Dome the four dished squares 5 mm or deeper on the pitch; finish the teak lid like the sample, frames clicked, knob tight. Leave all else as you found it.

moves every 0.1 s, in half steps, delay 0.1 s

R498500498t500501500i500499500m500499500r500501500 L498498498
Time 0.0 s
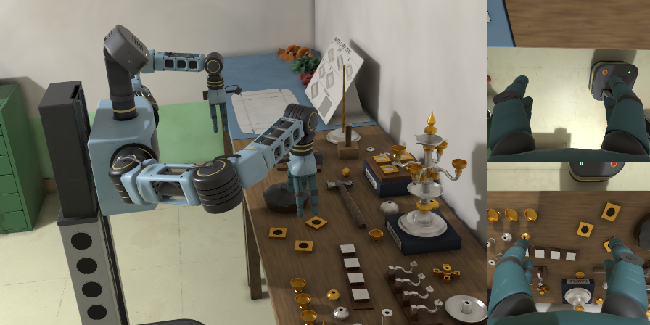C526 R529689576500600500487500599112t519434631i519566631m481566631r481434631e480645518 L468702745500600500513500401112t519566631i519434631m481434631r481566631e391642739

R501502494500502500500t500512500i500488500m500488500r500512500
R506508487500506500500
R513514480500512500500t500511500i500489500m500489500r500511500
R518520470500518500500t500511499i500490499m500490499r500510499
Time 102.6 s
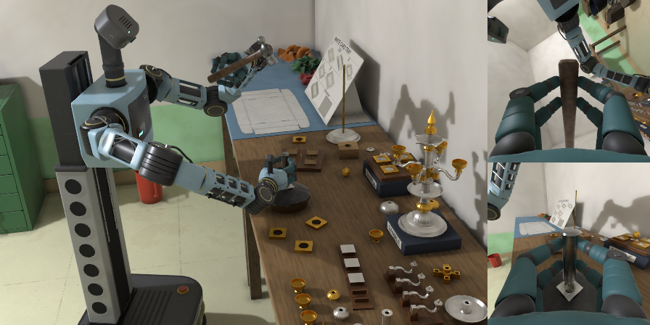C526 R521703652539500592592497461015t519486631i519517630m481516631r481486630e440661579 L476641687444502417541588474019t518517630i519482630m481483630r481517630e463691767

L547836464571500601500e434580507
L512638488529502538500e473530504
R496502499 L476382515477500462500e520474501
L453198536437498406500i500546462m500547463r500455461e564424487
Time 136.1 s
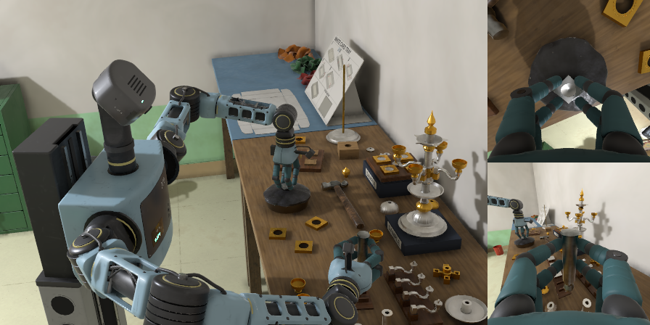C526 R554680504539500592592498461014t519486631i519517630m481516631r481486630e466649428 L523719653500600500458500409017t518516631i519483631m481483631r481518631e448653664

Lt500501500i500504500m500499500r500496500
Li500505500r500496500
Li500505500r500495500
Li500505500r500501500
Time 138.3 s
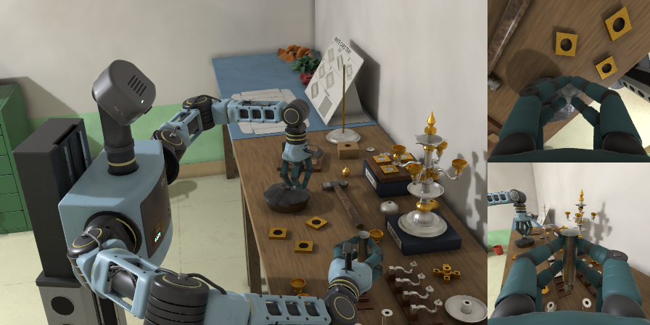C526 R554680504539500592592498461014t519486631i519517630m481516631r481486630e466649428 L531709629499600492430494429003t519511630i519492631m481489630r481511630e460662662

L544512349491568495500i500509496m500505498r500493497
L544512349493570495500
L546512349493570495500e603538414
L546510349495570493500
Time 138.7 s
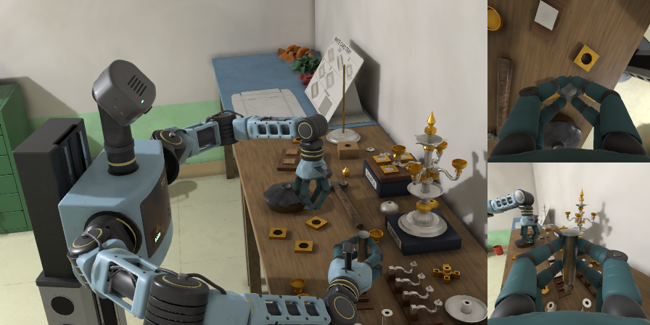C526 R554680504540500592592498461014t519486631i519517630m481516631r481486630e466649428 L539711604497599487408492462003t519511630i519492631m481489630r481512630e478672652

L544510349499570492500
L544512349501572490500
L544512347503572490500
L546512349506574489500
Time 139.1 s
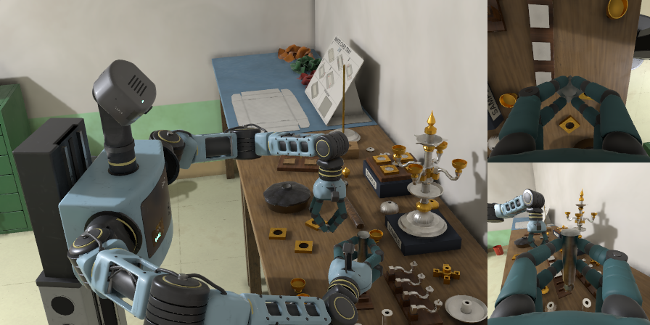C526 R554680504540500592592498461014t519486631i519517630m481516631r481486630e466649428 L547713578494599487400495503003t519511630i519492631m481489630r481512630e494676634

L546512349508574489500
L543512351510572487500
L540510358512570488500
L535508382510558487500
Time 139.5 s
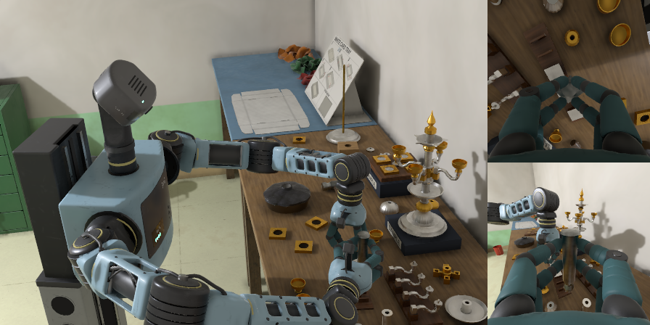C526 R554680504540500592592498461014t519486631i519517630m481516631r481486630e466649428 L555716552495600494411498545002t519511630i519492631m481489630r481512630e505675610

L527506411508546489500
L515504450503526492500
hold
L502500498
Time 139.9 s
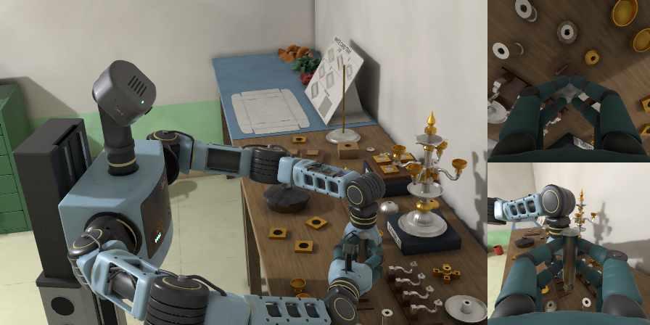C526 R554680504539500592592498461014t519486631i519517630m481516631r481486630e466649428 L560717535499600500428499569002t519511630i519492631m481489630r481512630e507670589

Lt500498499i500506498m500502499r500495498
hold
hold
hold
hold
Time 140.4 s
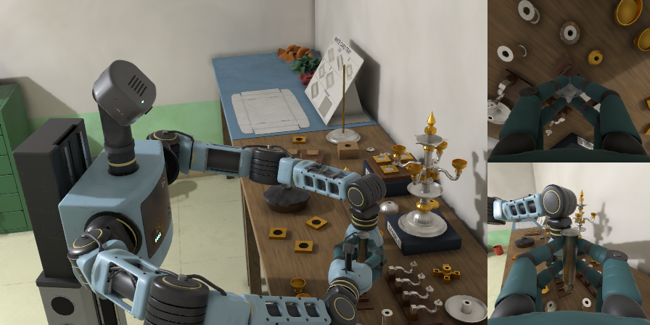C526 R554680504539500592592498461014t519486631i519517630m481516631r481486630e466649428 L561717534500600500428500570002t519511630i519492631m481489630r481512630e507670588

L497498506
hold
hold
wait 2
L497516504500498500500
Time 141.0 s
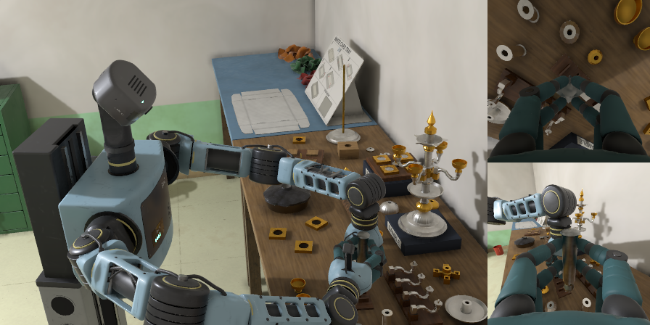C526 R554680504539500592592498461014t519486631i519517630m481516631r481486630e466649428 L561717534500600500428500570002t519511630i519492631m481489630r481512630e507670589

L498534502500496500500
L498554502
L498560502500496498500e497520495
L498556502
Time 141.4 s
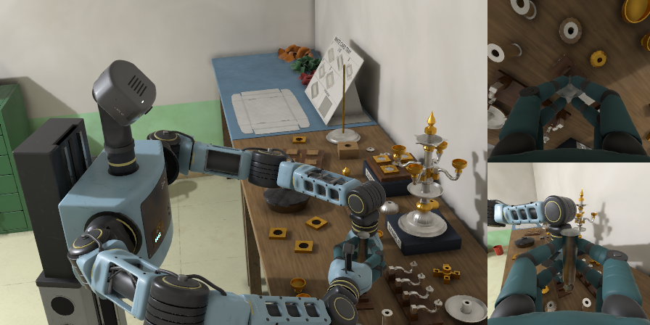C526 R554680504539500592592498461014t519486631i519517630m481516631r481486630e466649428 L561723534500600500427500568002t519511630i519492631m481489630r481512630e506672588

L497544504
L497526504
L495512503
hold
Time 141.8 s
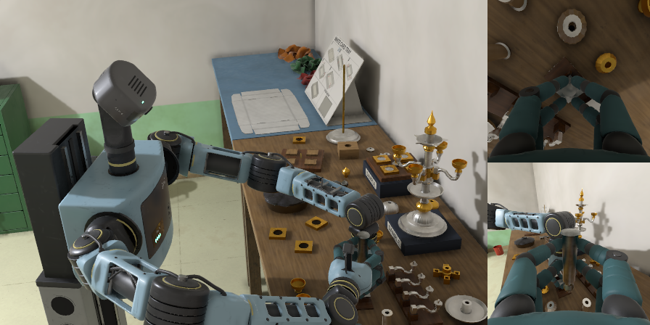C526 R554680504539500592592498461014t519486631i519517630m481516631r481486630e466649428 L561730535500600501426500568002t519511630i519492631m481489630r481512630e506675588

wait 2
Lt499500500i500504498m500501500r500496499
Lt499505501i500496500m500495501r500503500
Lt500511501i500487500m500489501r500510501
L498500502t500513501i500485500m500487501r500512501
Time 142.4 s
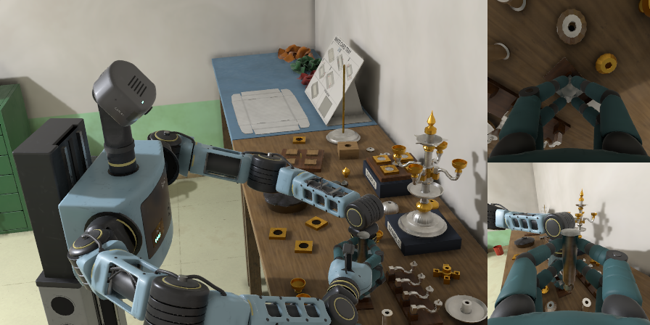C526 R554680504539500592592498461014t519486631i519517630m481516631r481486630e466649428 L561731535500600500426500568004t519511630i519491631m481489630r481512630e506676589

Li500486500
Li500493500
hold
hold
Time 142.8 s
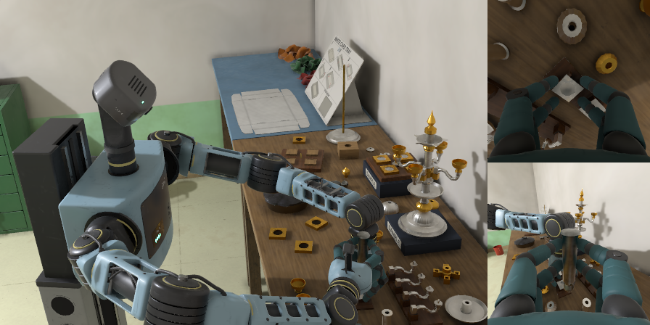C526 R554680504539500592592498461014t519486631i519517630m481516631r481486630e466649428 L561731535500600500426500568031t519524631i519477631m481477631r481523631e506676589

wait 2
L497468506500502500500t500501500i500498500m500499500r500502500
L498440514500510500500
L497426546500540500500m500499500
L497434580500574500500
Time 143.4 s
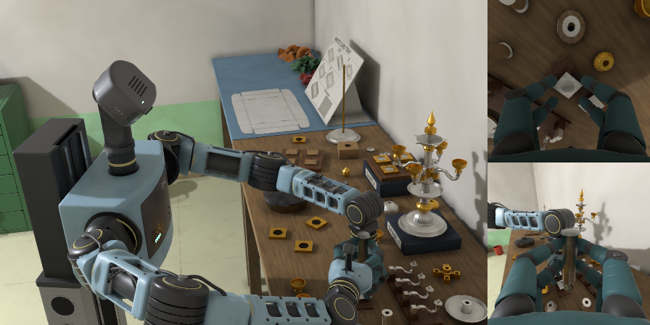C526 R554680504539500592592498461014t519486631i519517630m481516631r481486630e466649428 L561727535500600500427500569034t519525631i519475631m481475631r481525631e506674589

L496456611500602500500
L496478627502618500500
L495492633502624502500e485492607
L495498633502624502500
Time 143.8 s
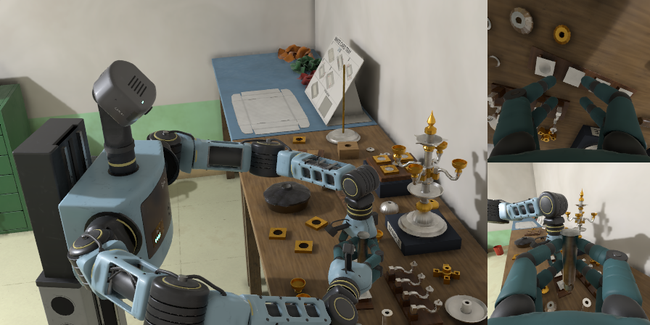C526 R554680504539500592592498461014t519486631i519517630m481516631r481486630e466649428 L561718550501600500470500595035t519525631i519474631m481475631r481526631e506672605

L496504631502622502500
L494508624502618502500
Rt499529484i501457468m501456465r501541470 L495512604502600502500
L497510578502576502500
